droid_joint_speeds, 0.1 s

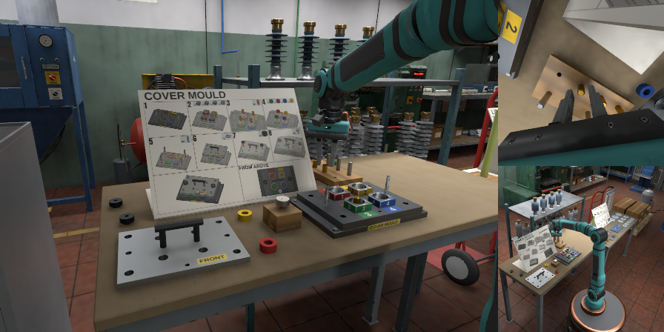R joints 28 6 102 0 72 33, 631 -296 55, 0 0 -100, 87 50 0, 27. Base. Camera 81 434 315, 75 -60 -30, -62 -78 1

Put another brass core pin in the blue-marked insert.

[0.00, 0.00, 0.00, 0.00, 0.00, 0.00, 0.75, 0.000, 0.000, 0.00]
